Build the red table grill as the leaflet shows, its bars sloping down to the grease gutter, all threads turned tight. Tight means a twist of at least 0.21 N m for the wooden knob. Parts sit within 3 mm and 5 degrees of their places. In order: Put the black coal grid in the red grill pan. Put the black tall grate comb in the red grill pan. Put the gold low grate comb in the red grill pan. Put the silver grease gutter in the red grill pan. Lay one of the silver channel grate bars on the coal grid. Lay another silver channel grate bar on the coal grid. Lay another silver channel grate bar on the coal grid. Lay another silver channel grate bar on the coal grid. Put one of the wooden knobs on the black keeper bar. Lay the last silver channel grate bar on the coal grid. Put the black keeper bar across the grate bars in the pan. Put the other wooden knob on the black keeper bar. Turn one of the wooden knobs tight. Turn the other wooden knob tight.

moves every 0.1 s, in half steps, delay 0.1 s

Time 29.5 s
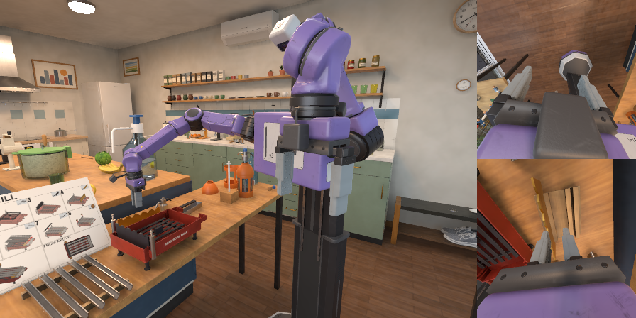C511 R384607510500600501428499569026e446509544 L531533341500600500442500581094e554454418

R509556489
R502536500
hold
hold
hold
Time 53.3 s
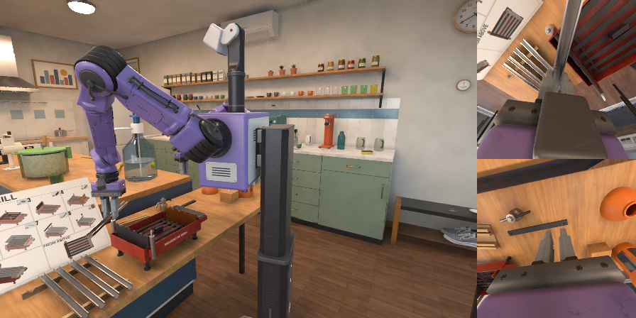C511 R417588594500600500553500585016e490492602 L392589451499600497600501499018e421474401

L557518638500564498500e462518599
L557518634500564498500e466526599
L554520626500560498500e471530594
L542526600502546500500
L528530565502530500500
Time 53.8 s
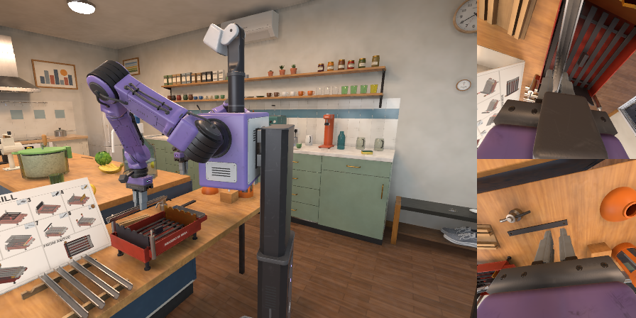C511 R417588594500600500553500585016e490492602 L404593480498600496588500453018e414479424

L514522531502514500500
L505510511
hold
hold
hold
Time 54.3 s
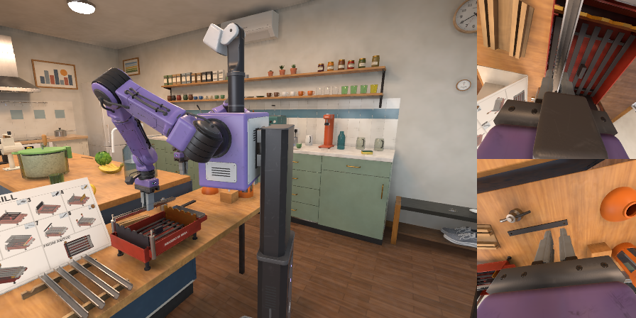C511 R417588594500600500553500585016e490492602 L406596484498600497585500448018e413481428

L502508502
L504516502498502498500
L504522502
L502524502
L502522500
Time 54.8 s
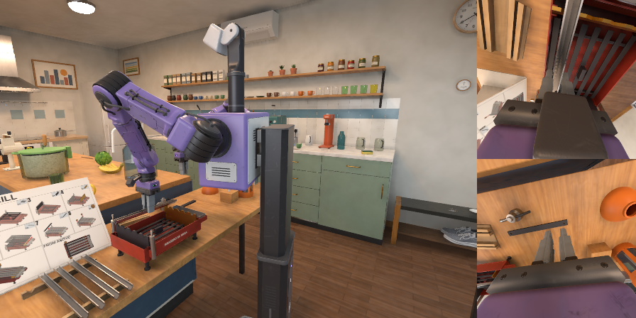C511 R417588594500600500553500585016e490492602 L407600484499600496585499447018e412483430

L500518500
L500510500
hold
hold
hold
L500500500500500500510
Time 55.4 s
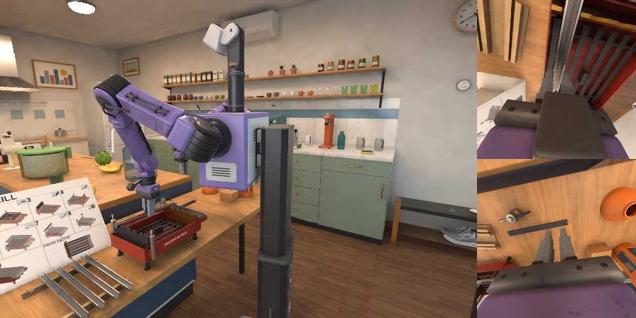C511 R417588594500600500553500585016e490492602 L407603485499600496585499447018e411484432

hold
hold
hold
L500484498
L500458498
L495442476500488502500e517464454
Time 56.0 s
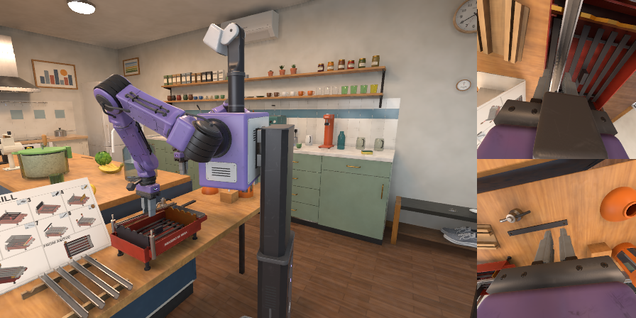C511 R417588594500600500553500585016e490492602 L406600484499600496585499447028e412483430

L488444437502470502500
L479464396502452502500
L474486370502440500500
L473506360502434500500
L473514358502432500500e529486410
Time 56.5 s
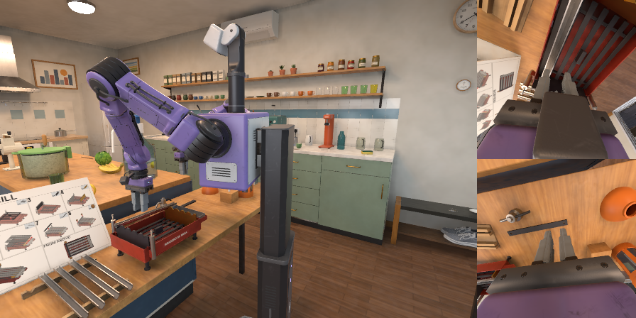C511 R417588594500600500553500585016e490492602 L402592465499600498597501476028e418474411

L473518358500432500500e530494414
L473524358500432500500e529502420
L473532358500434500500e526508430
L471538358500434500500e521514437
L471540360500434502500e519518441
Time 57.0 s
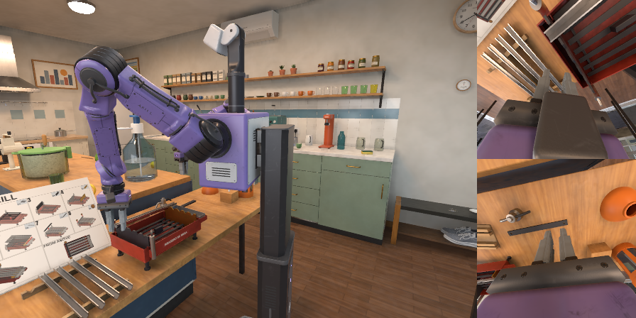C511 R417588594500600500553500585016e490492602 L395599430500600500594500535028e424475392

L471542360498434500500e517524444
L473540360498434500500e518528445
L473540362500436500500e516534448
L475536378500444500500e515532454
L482530401498456500500e510530465
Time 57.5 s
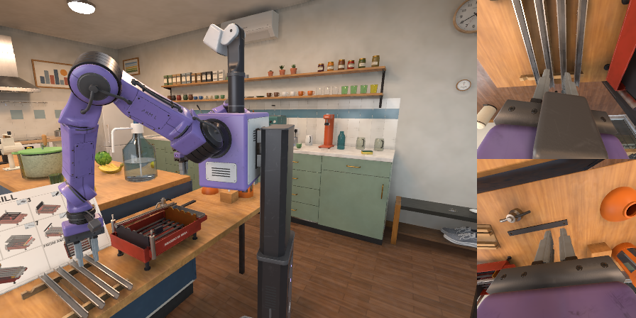C511 R417588594500600500553500585016e490492602 L389608399500600501565499576028e429482378

L488518435498470500500e508518479
L494508466
hold
hold
hold
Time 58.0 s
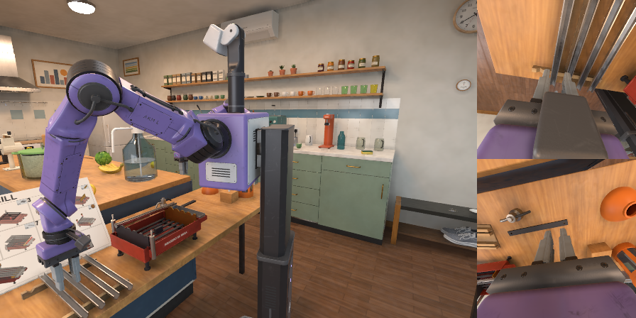C511 R417588594500600500553500585016e490492602 L387610391500600500554500584028e430485375

hold
L483510510500500500503
L464520522
L442532535
L433542542
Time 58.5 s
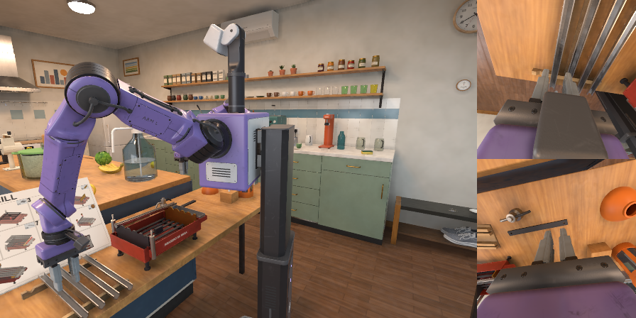C511 R417588594500600500553500585016e490492602 L383613393500600500554500584031e425489378

L438554538500500502500
L457560527
L478556515
L491546507
L498528502
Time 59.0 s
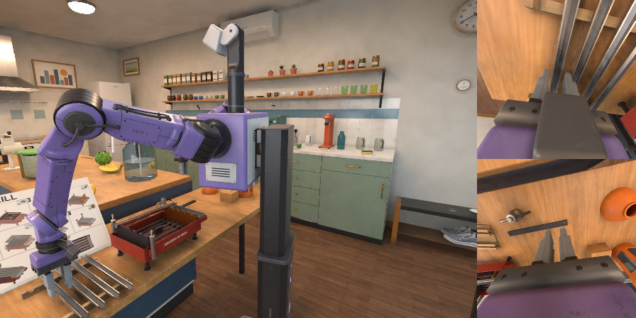C511 R417588594500600500553500585016e490492602 L372625400500600500554500584031e415500384

L500512500
hold
hold
L502500500500500500470
hold
